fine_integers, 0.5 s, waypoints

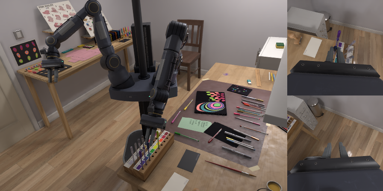R 313 -481 347, 60 2 -80, 3 -100 0, 24. L 634 74 165, 65 -24 -72, -35 -94 0, 10. Base. Camera 1304 171 820, -85 -12 -51, -8 99 -10
31310,-48050,34683,-29644,-470,-9988,2397,63375,7418,16530,27550,-4920,11084,993,0,0,0

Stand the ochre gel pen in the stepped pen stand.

31317,-48058,34684,-29653,-474,-9991,2397,62210,7802,17490,27546,-4915,11095,2493,-11,0,-3
